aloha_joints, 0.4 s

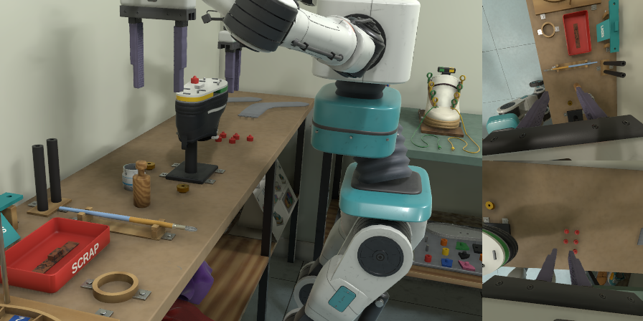R joints 117 51 -112 112 -74 84 62, 420 -228 176, 0 0 -100, -9 -100 0, 29. L joints 120 69 -93 104 108 -111 -52, 392 362 291, 0 0 -100, 100 -1 0, 70. Torso joints 345. Base. Camera -19 1282 485, 24 -91 -32, -96 -27 4
[2.102, 1.197, -1.628, 1.823, 1.883, -1.938, -0.903, 0.55, 2.049, 0.882, -1.947, 1.950, -1.293, 1.466, 1.089, 0.23, 0.345, 0.000, 0.000, 0.000]

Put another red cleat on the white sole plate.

[2.103, 1.197, -1.628, 1.824, 1.882, -1.939, -0.902, 0.55, 1.822, 0.915, -2.032, 1.969, -1.524, 1.274, 0.502, 0.23, 0.345, 0.000, 0.000, 0.000]
